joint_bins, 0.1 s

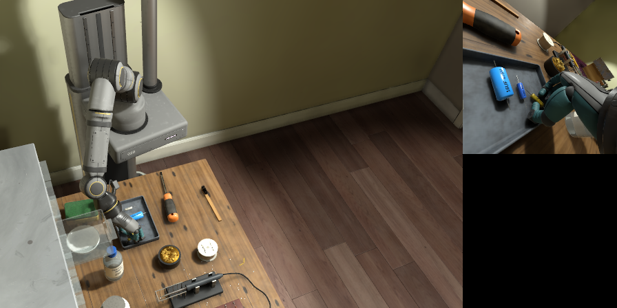R joints 40 35 2 101 59 40 -112, 485 -200 865, 5 0 -100, 89 46 4, 9, tips 15 24 91, 15 54 92, 5 37 60. Torso joints 535. Camera 1232 -523 2191, -50 44 -75, 56 82 11

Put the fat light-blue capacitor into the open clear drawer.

128 128 128 128 128 128 128 28 128 128 128 128 128 128 128 128 128 128
